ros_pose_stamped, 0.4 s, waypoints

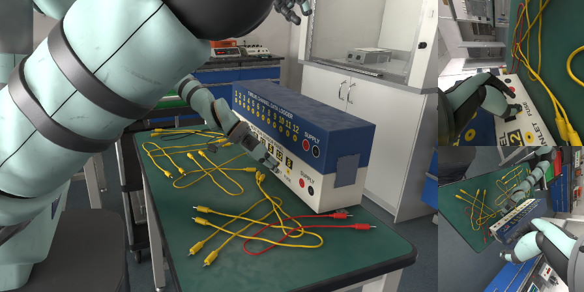R 499 -99 452, 46 -39 -80, 0 90 -44, 8, tips 13 25 105, 13 54 105, 6 37 63. L 588 141 69, 66 9 -74, -19 98 -5, 8, tips 12 -25 104, 13 -54 105, 5 -37 62. Base. Camera 255 -554 458, 24 89 -39, 97 -26 -1
right_pose: {position: {x: 0.4995, y: -0.0986, z: 0.4522}, orientation: {x: -0.054, y: 0.947, z: -0.218, w: 0.228}}
right_gripper: {position: 0.0080}
right_thumb: {thumb_x: 0.0129, thumb_y: 0.0245, thumb_z: 0.1047}
right_index: {index_x: 0.0126, index_y: 0.0535, index_z: 0.1055}
right_middle: {middle_x: 0.0055, middle_y: 0.0366, middle_z: 0.0629}
left_pose: {position: {x: 0.5878, y: 0.1413, z: 0.0693}, orientation: {x: -0.099, y: 0.928, z: 0.009, w: 0.359}}
left_gripper: {position: 0.0080}
left_thumb: {thumb_x: 0.0123, thumb_y: -0.0249, thumb_z: 0.1044}
left_index: {index_x: 0.0127, index_y: -0.0542, index_z: 0.1054}
left_middle: {middle_x: 0.0054, middle_y: -0.0368, middle_z: 0.0624}
base: {forward: 0.0000, left: 0.0000, turn_left: 0.000}

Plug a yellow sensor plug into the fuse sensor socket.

right_gripper: {position: 0.0077}
right_thumb: {thumb_x: 0.0130, thumb_y: 0.0245, thumb_z: 0.1047}
right_index: {index_x: 0.0130, index_y: 0.0539, index_z: 0.1058}
right_middle: {middle_x: 0.0055, middle_y: 0.0373, middle_z: 0.0623}
left_pose: {position: {x: 0.5757, y: 0.1415, z: 0.0906}, orientation: {x: -0.118, y: 0.927, z: 0.017, w: 0.355}}
left_gripper: {position: 0.0078}
left_thumb: {thumb_x: 0.0125, thumb_y: -0.0255, thumb_z: 0.1040}
left_index: {index_x: 0.0127, index_y: -0.0541, index_z: 0.1047}
left_middle: {middle_x: 0.0051, middle_y: -0.0367, middle_z: 0.0628}
